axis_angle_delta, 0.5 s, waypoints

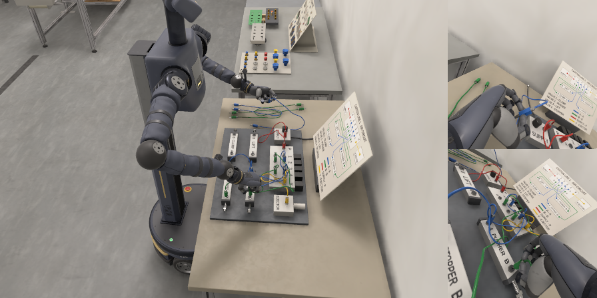R 386 -328 82, 8 2 -100, 82 57 7, 0, tips 17 37 104, 19 56 106, 7 45 62, -10 43 56, -22 42 51. L 414 243 135, 48 -83 -30, -86 -50 1, 2, tips 18 -34 106, 19 -57 108, 7 -45 62, -10 -42 56, -22 -42 51. Base. Camera 508 -1379 1250, -16 73 -66, 98 17 -4

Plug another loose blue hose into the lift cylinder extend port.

right position: -0.1 -0.2 -1.2; rotation: -0.11 0.99 -0.02 0.7; thumb: 0.2 0.9 -0.2; index: 0.1 -0.8 -0.3; middle: 0.0 -0.1 0.1; ring: 0.0 -0.1 0.0; little: 0.0 0.0 0.0
left position: 6.7 -2.0 6.0; rotation: -0.15 -0.04 -0.99 23.8; gripper: 0.0; thumb: 0.1 -0.8 -0.4; index: 0.1 0.7 -0.4; middle: 0.0 0.0 0.0; ring: 0.0 0.1 0.1; little: 0.0 0.0 0.0
base: 0.0 0.0 0.0
